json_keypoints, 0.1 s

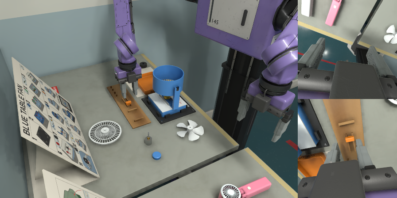R 495 -160 75, -1 0 -100, 97 -25 -1, 38. L 411 334 207, 0 0 -100, 0 -100 0, 94. Base. Camera 945 518 668, -50 -61 -61, -77 63 0
{"right": {"points": [496.2, -159.0, 194.8, 467.0, -152.3, 75.0, 523.0, -166.7, 74.5]}, "left": {"points": [410.9, 334.1, 326.7, 410.7, 277.3, 206.6, 410.4, 391.3, 206.8]}, "base": [0.0, 0.0, 0.000]}

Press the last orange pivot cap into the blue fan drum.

{"right": {"points": [497.4, -160.1, 189.2, 469.4, -152.9, 69.2, 525.3, -167.3, 69.2]}, "left": {"points": [410.4, 334.3, 326.8, 410.2, 277.4, 206.8, 409.9, 391.4, 206.9]}, "base": [-0.1, 0.0, 0.000]}
